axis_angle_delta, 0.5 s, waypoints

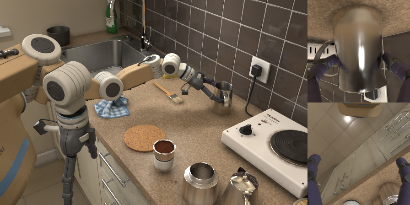R 348 -4 185, 0 0 -100, 0 100 0, 126, tips 0 -74 146, 0 74 147. L 656 623 70, 86 7 -50, -7 100 1, 75, tips 0 49 146, 0 -42 146. Camera 604 -466 699, -17 83 -53, 98 20 1

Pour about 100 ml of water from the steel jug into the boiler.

right position: 0.0 0.0 0.0; rotation: 0.72 -0.69 -0.02 0.1
left position: 0.0 0.1 0.0; gripper: 5.9; thumb: 0.0 -3.7 -0.8; index: 0.0 4.9 -1.7
